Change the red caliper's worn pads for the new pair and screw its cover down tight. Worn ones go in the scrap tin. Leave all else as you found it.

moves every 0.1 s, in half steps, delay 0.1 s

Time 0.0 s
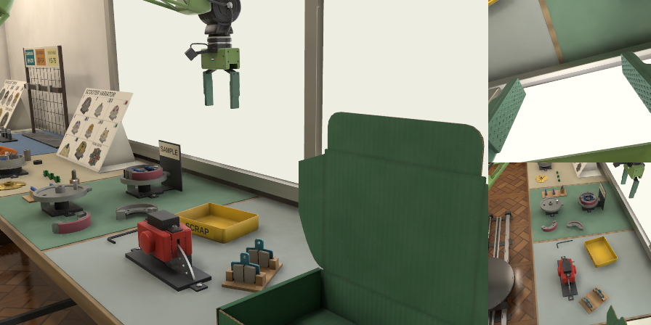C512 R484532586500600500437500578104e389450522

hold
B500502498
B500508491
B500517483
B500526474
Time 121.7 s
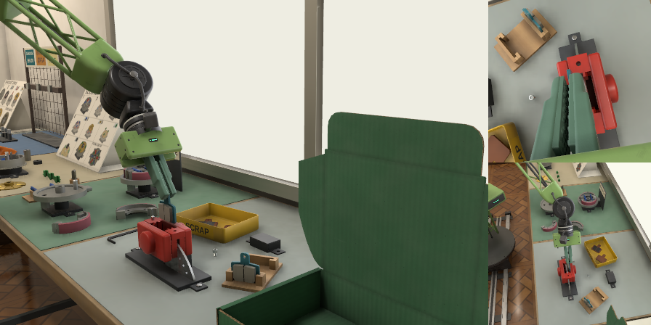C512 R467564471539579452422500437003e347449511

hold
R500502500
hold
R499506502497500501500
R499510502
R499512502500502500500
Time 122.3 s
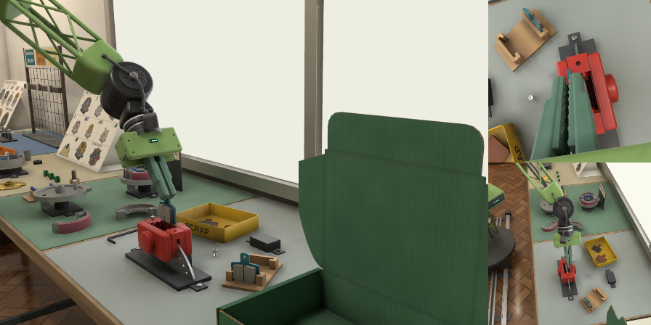C512 R466565471539579452422499437003e348449511

R500510500
R500510500500500500500
R500512500
R500510500
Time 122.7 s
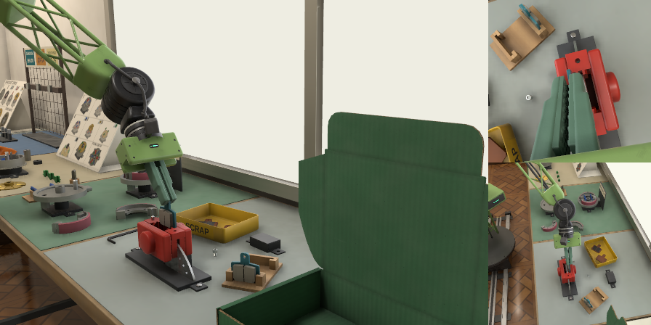C512 R467568471538579452422499437003e349450511

R500510500
R500512500
R500512500
R500510500
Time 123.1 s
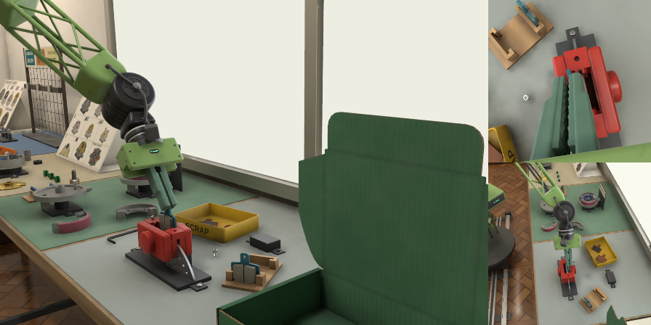C512 R467570471538579452422499437003e350451511

R500510500
R501510503
R502512501
R500512500
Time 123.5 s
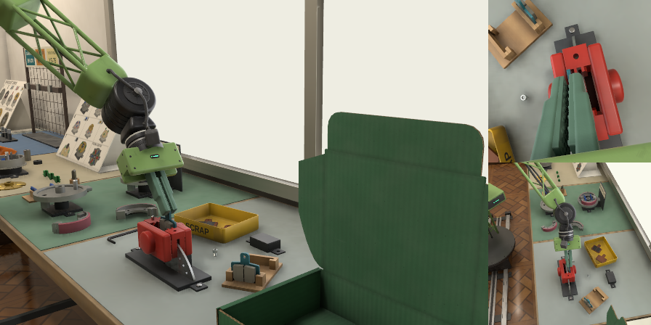C512 R467573471538579452422499437003e351452511

R500512500
R500510500
R500510500
R500508500
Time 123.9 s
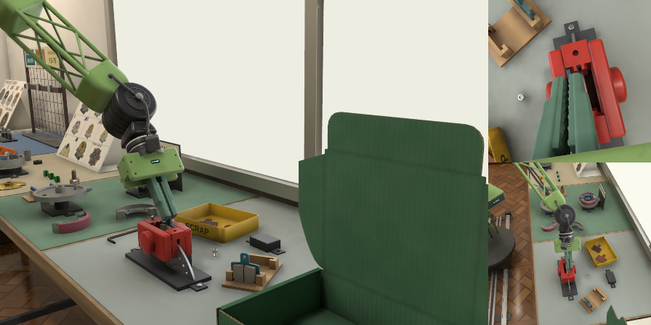C512 R467575471538579451422499437003e352454511

hold
hold
R500500500
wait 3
R500500500500500500510
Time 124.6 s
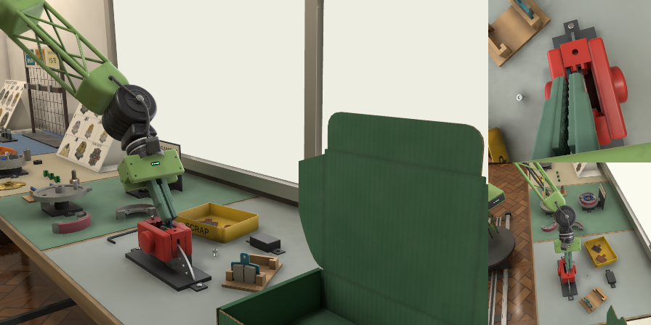C512 R467576471538579451422499437003e352454511

R500500500500500500505
hold
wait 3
R500496500
R500488500
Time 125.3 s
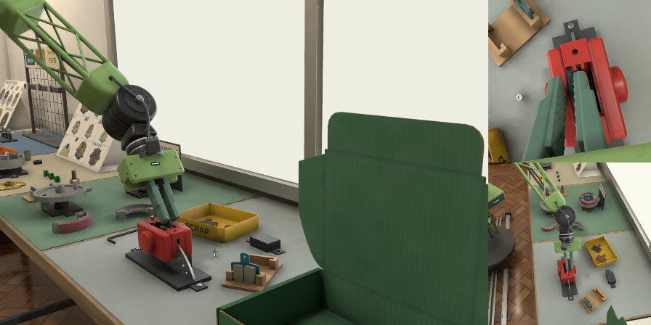C512 R467576471538579451422499437011e352454511

R500476500
R501468498501504498500
R507468495506518494500
R513474489510532490500
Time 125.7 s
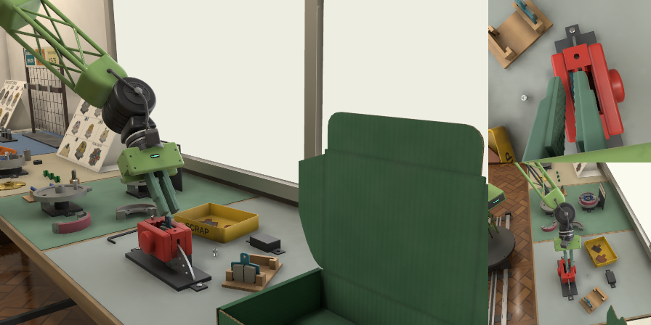C512 R467571471538579451421500438011e351452511

R520488484517550482500
R526500478523566476503
R534510476527580472500
R538514473531590469505
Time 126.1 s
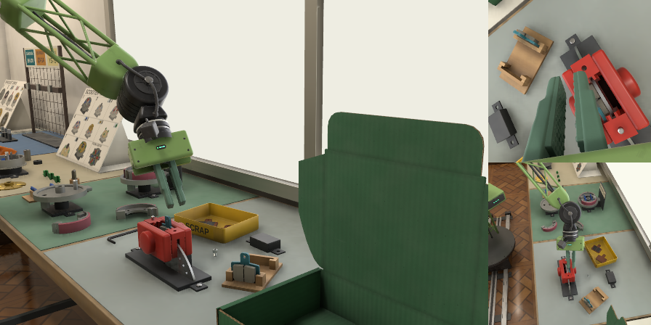C512 R471568468530581449406517471011e354456510

R539516476530588471500
R536518477531584474504
R534516480530582475500
R537516479529582477503
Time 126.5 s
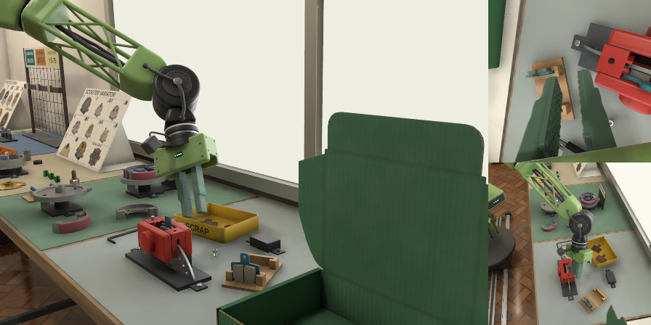C512 R479571463515587454415536539020e365468506

R540518481530584480500
R541518480531584481500
R540518481532580484500
R539516483530576487503
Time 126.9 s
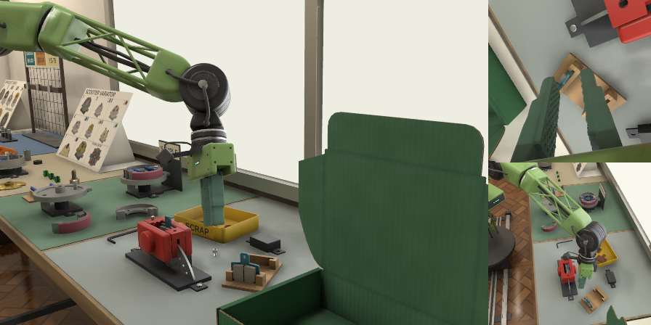C512 R487575459504595468462531587023e375484498

R538516485531572490500
R537518484529566493500
R531516485525554496500
R525518491520542497500
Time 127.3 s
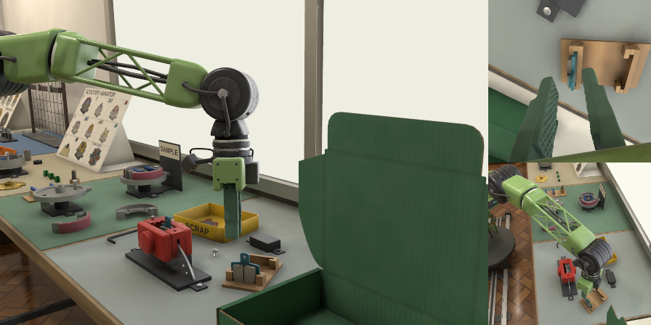C512 R495578455500599490516510598026e383503488

R515514494513526498500
R508510498505512498500
R503504499
hold
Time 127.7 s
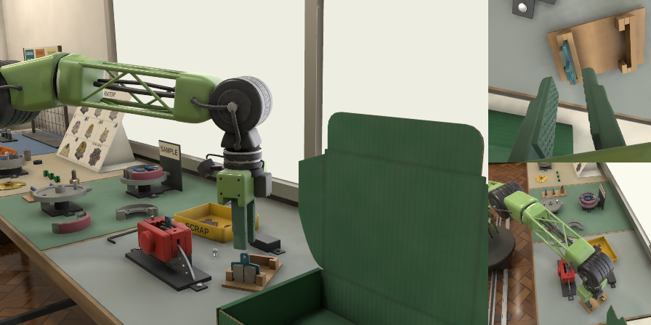C512 R499581454500600500537500593026e387514483

hold
R500508500500500500495
R500520500500500500487
R499530502
R499534502
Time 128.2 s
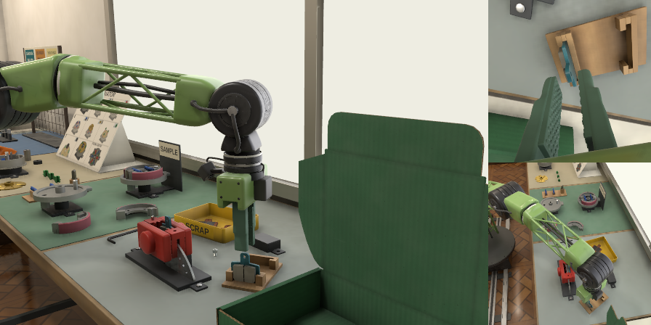C512 R499583454500600500537500593013e387514483

R499526502
R502516501
hold
hold
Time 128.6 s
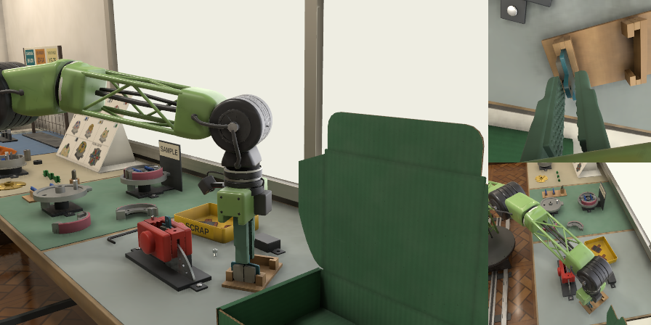C512 R499588454500600500537500593013e388515483

R498500499500500500487
hold
R500500500
hold
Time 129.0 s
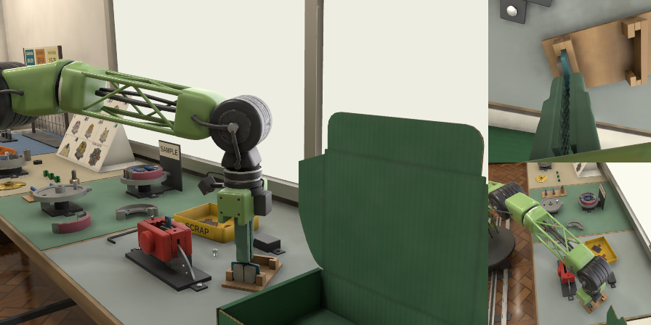C512 R499589454500600500537500593004e387515483

hold
hold
R500492500
R500484500
R500470500
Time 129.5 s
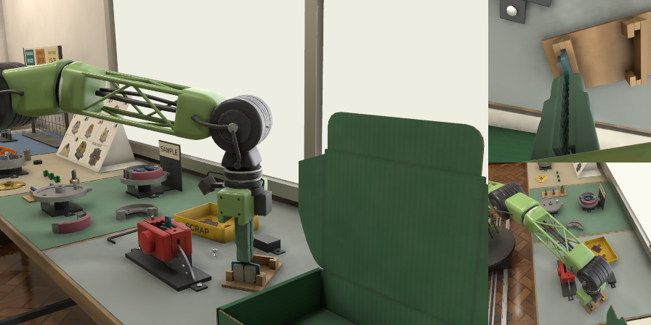C512 R499588454500600500537500593003e387515483

R500460500500498500500
R495452502500488500500
R488452505500476500500
R481454510500458500500
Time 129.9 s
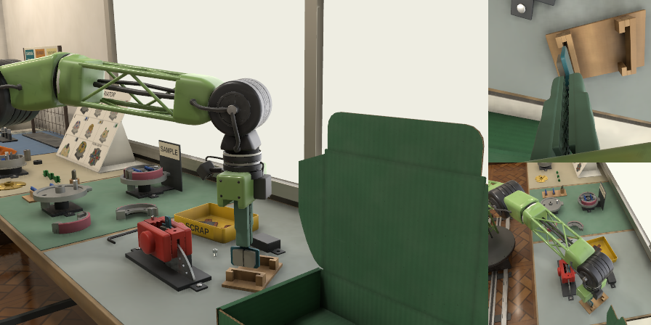C512 R499580454500600500534500594003e387512483

R473462512500440500500
R466466515500428500500
R463468516499422502500
R462472518499418502500
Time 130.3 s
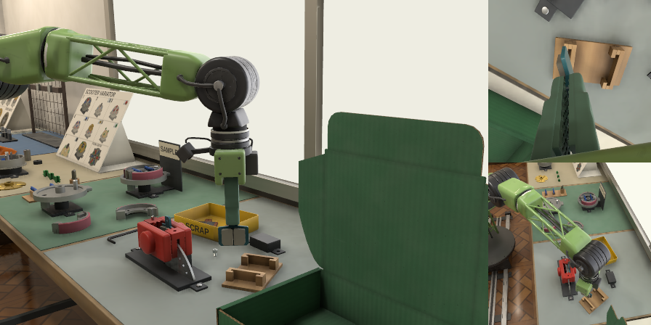C512 R493572457501600500493500600003e381499485

R460476519500416500500
R455478518500418500500
R454482520500418500500
R456486521502418501500
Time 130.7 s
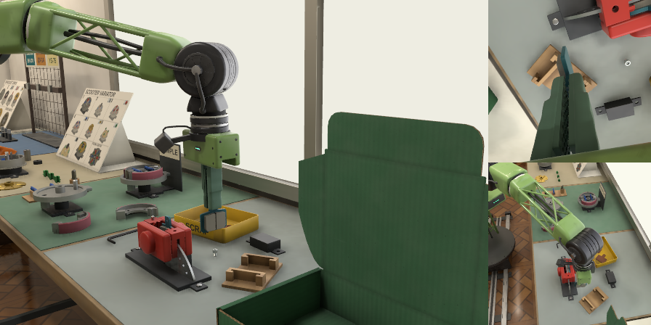C512 R484566460500600500436501577003e373485488

R456482521501418503500
R457486519499418502500
R454486520500418500500
R454490520500418500500
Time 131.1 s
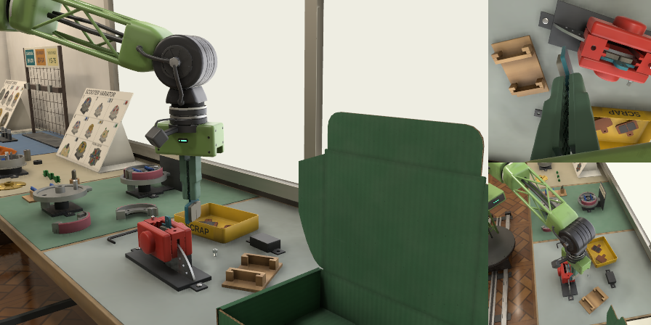C512 R475564465500600500403500526003e366473491

R454496520500418500500
R457502519500420500500
R459506516500426500500
R469514515500442500500
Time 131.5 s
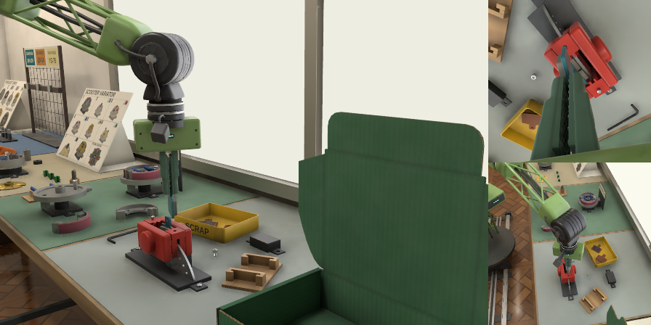C512 R466563469500600500404500473003e358463494

R478518511502460501500
R488518505502478501500
R495514502499492502500
R497508501
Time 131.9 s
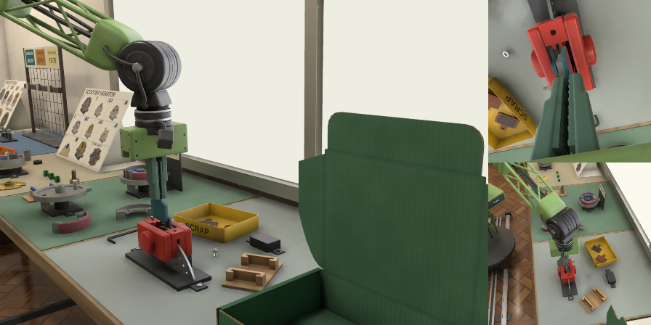C512 R460566472500600501422500438003e355459495

R500504500500500500500
hold
hold
hold
